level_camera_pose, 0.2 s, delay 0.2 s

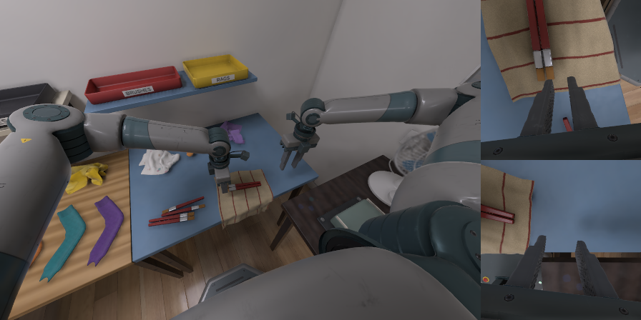R 206 542 432, -7 100 -2, 96 8 26, 46. L -68 586 352, 0 100 1, 21 1 -98, 21. Base. Head -23 49. Camera 653, 0 76 65, 100 0 0
R551635358493600498596508526046 L483647338500600501521501402021 B500500500 E500500

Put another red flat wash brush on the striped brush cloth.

R552635358 L465648329500600500523500403021
